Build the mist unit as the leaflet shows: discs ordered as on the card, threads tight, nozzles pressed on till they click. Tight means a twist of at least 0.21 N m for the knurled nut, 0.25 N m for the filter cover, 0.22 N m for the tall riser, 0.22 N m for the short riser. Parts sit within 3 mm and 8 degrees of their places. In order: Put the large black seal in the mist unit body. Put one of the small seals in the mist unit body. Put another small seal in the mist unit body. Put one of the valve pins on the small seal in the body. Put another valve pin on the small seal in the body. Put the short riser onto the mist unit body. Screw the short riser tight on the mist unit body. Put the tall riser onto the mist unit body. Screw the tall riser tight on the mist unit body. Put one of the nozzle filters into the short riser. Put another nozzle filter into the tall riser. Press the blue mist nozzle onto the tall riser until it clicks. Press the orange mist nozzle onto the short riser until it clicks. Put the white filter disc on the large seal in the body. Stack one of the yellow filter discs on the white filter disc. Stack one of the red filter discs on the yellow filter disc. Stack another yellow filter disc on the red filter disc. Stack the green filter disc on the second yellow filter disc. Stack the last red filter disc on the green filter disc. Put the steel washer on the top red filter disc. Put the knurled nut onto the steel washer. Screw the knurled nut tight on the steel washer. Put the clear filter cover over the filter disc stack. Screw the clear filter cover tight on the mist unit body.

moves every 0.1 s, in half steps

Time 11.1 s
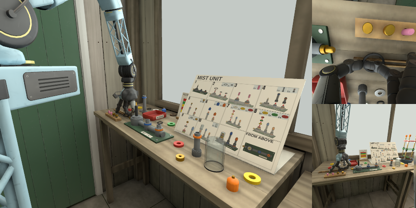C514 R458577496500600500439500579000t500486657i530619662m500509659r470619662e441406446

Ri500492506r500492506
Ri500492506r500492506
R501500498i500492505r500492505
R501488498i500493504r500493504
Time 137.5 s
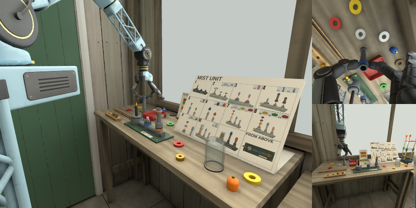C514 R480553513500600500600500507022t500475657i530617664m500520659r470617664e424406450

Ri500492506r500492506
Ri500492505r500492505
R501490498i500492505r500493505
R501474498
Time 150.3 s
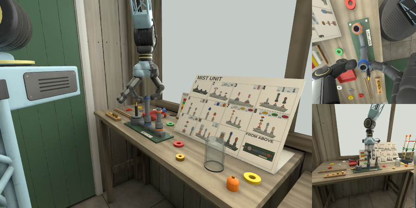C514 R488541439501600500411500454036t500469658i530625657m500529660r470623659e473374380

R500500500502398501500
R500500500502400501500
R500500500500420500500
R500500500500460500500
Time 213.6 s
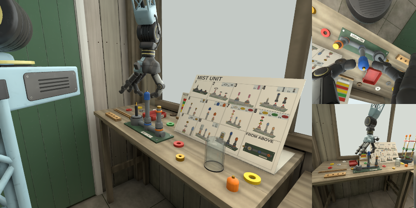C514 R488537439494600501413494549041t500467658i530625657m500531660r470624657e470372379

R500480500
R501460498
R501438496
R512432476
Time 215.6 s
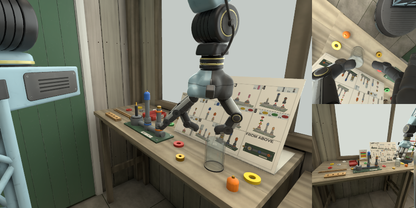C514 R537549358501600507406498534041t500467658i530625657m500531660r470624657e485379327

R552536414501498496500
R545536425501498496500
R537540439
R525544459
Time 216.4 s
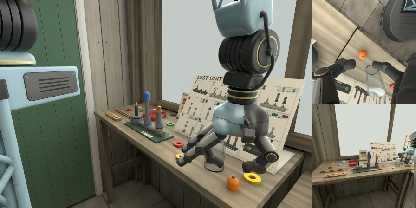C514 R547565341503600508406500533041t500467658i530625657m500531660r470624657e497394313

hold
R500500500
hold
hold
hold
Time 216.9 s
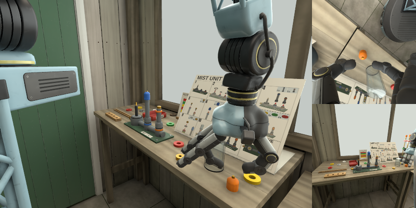C514 R547566341503600508406500533041t500467658i530625657m500531660r470624657e497394314

R501512498
R503526495
R503536495
R501538498
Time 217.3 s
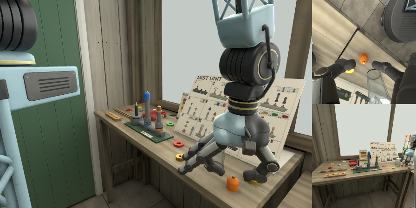C514 R548572340503600508406500533041t500467658i530625657m500531660r470624657e500398314

R498534501
R499526502
R500518500
R500512500
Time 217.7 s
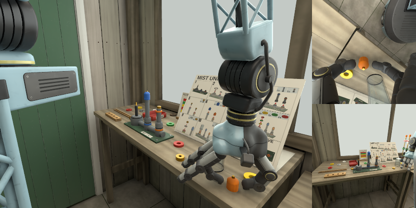C514 R548577340503600508406500533041t500467658i530625657m500531660r470624657e504402315

hold
R500502500
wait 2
Rt500502500m500498500
Rt500506500m500495500
Rm500495500
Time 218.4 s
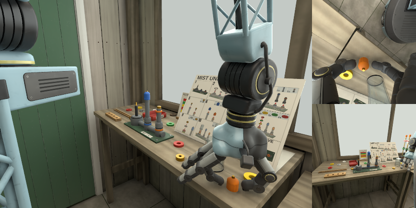C514 R548577340503600508406500533037t500468658i530625657m500529660r470624657e505403315

Rm500495500
Rt500503500m500495500
Rm500495500
Rt500503500m500495500
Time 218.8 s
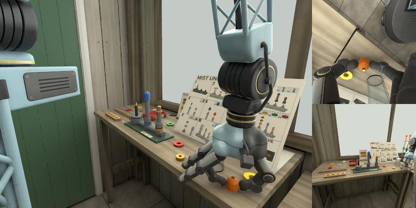C514 R548577340503600508406500533027t500473658i530625657m500523660r470624657e505403315

Rt500504500m500499500
Rt500503498i500499501m500494497r500498502
Rt500507496i500495504m500487493r500493506
Rt500510494i500492507m500481490
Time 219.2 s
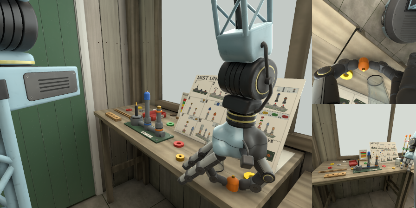C514 R548577340503600508406500533023t500475658i530622660m500521659r470621660e505403315

Ri500492506r500492506
Rt500511495i500492506m500481491r500492506
Ri500492506r500492506
Ri500492505r500492505
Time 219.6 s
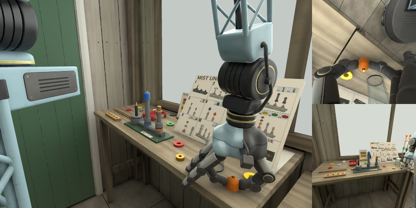C514 R548578340503600508406500533022t500475657i530612667m500521659r470612667e505403315

R500498500i500492505r500492505
R500484500i500492505r500492505
R500466500i500492505r500492505
R498440501500498500500
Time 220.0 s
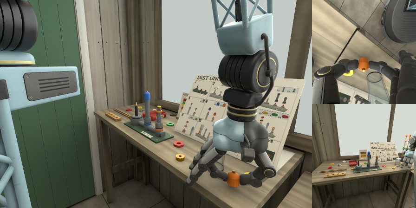C514 R548572340503600508406500533022t500475657i530602673m500521659r470602673e503400314

R497420505500496500500
R490404516500494500500
R481398532502494501500
R468410558501492502500
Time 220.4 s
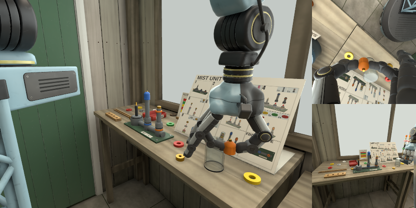C514 R544552345503600508404501529022t500475657i530600675m500521659r470600675e489387313

R456430579499490502500
R447456598500490500500
R442474603502490501500
R440484602501490502500
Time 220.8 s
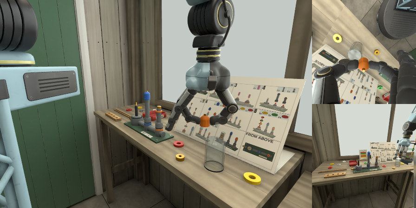C514 R533543366503600508402501522022t500475657i530600675m500521659r470600675e481377325

R440486602501490502500
R441486606500490500500
R440486604500490500500
R441488605501490502500
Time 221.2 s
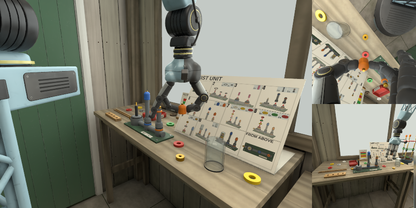C514 R520540389502600508401501515022t500475657i530600675m500521659r470600675e478372340

R442488603501492502500
R443488597500492500500
R447488590500492500500
R455490577
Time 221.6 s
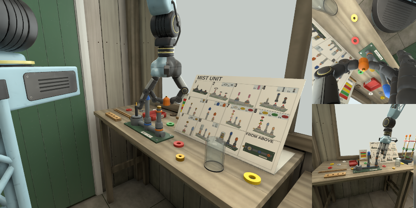C514 R508538409501600508400501509022t500475657i530600675m500521659r470600675e474370354

R464492567501498502500
R469494554502498501500
R475496541
R486504523
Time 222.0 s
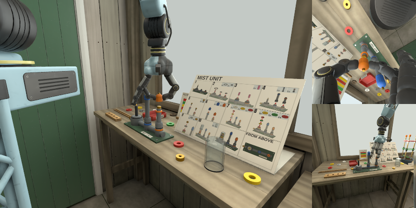C514 R502537420501600508400501508022t500475657i530600675m500521659r470600675e472369361

R496512509
R499510502
hold
hold
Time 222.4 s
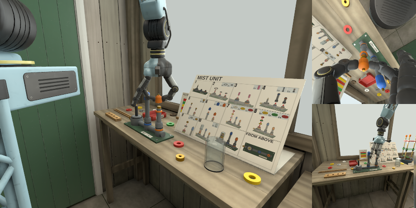C514 R502538421501600509400500508022t500475657i530600675m500521659r470600675e473370363

hold
hold
R500504500499500502500
R500508500499500504500
R500510500
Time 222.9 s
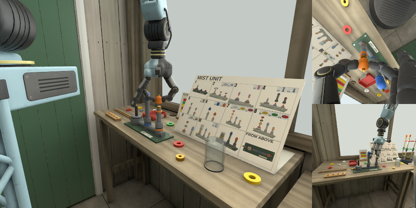C514 R502539421500600508400499508022t500475657i530600675m500521659r470600675e475371363

R500510500499500502500
R500510500499500502500
R500510500
R500510500
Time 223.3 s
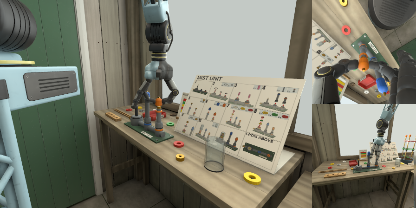C514 R502541420498600508400497508022t500475657i530600675m500521659r470600675e477373363

R498510499
R501510498
R501510498
R500510500
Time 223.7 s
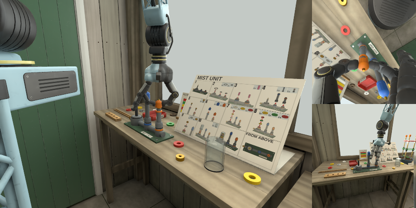C514 R502544420498600508400497509022t500475657i530600675m500521659r470600675e479374365

R499512502
R500512500
R500510500
R500510500
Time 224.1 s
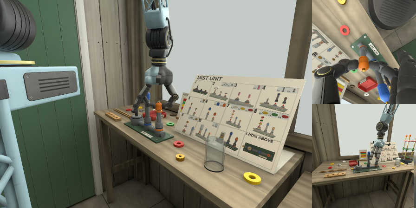C514 R502546420498600508400498508022t500475657i530600675m500521659r470600675e480375366

R500510500
R500510500
R500514500
R500516500
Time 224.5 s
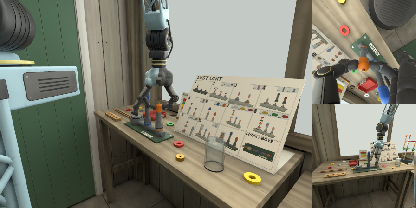C514 R502548420498600508400498508022t500475656i530600675m500521659r470600675e481376368

R500500500
hold
hold
hold
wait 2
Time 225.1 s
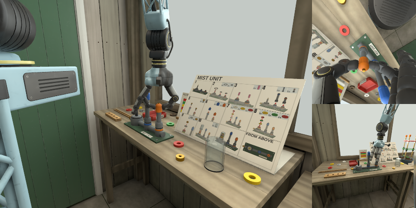C514 R502547420498600508400498508022t500475656i530600675m500521659r470600675e481376367

R498498499
R498494499
R500492500
hold
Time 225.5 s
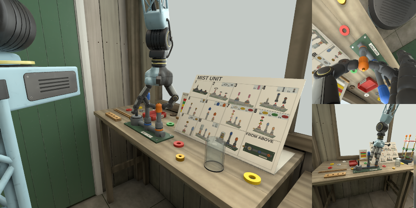C514 R502547420498600508400497508022t500475657i530600675m500520660r470600675e480376367

R500494500
hold
hold
R500500500
hold
hold
hold
R500500500
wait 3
Rm500482490r500499500
R500496500t500505498m500491496
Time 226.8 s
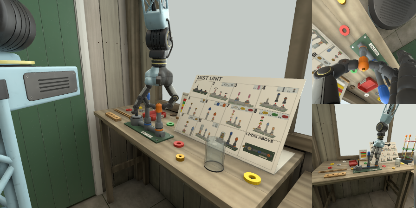C514 R502547420498600508400498508022t500475657i530600675m500520660r470599675e481376367

R500494500498500499500t500499500m500499500r500501500
R500494500m500501500r500501500
R500494500
R500484500t500500499m500500499
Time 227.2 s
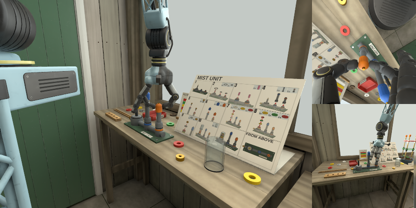C514 R502546420498600507400498508026t500473658i530600675m500523661r470600675e480375367

R500468500t500499499m500500499
R500444500499504502500t500495500i500503498m500505499r500503498
R500420500499508502500t500492501i500514491m500509500r500512492
R500400506500514500500t500491501i500515490m500511500r500518488
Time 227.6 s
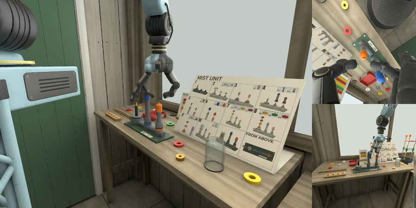C514 R502532420499600507401498513036t500468658i530607670m500528660r470606671e472369360

R498396516498520499500t500494501i500516489m500507500r500518487
R497442545498522501500t500497500i500513490r500513490e468484504
R498496572497522503500i500510492r500508493e521514539
R500528587497520503500r500505496e539528562
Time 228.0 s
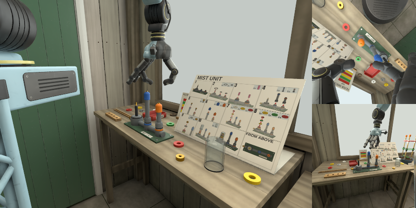C514 R502523432499600506404497529045t500464658i530623659m500533660r470622659e465365361

R497536590498520499500e537532572
R493538589500522500500e532534577
R497542590500524500500i500501499e528536582
R496544594498526499500e525540587
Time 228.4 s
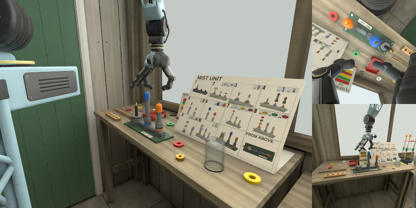C514 R501531451499600504411497545046t500464658i530624657m500533660r470625657e472373378

R494546602498528499500
R494548608498530499500
R496552611500532500500
R495552612500530500500
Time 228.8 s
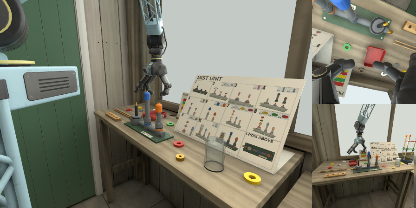C514 R500542475499600503424497565046t500464658i530625657m500533660r470625657e476384399

R495550612498530499500
R497552615498530499500
R497552615501528498500
R495552612502528499500
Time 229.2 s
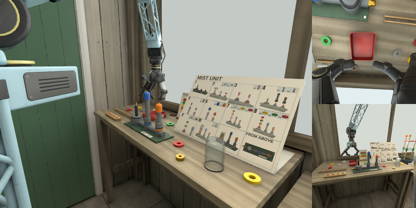C514 R499553500499600501440498580046t500464658i530625657m500533660r470625657e476399420

R496550609502526501500
R497548605500522500500
R497544597500518500500
R497538584502512499500
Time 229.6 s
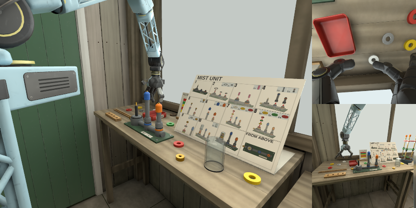C514 R498563521498600500453499588046t500464658i530625657m500533660r470625657e474417436

R499532568
R501528552502502499500
R499526535
R500522515
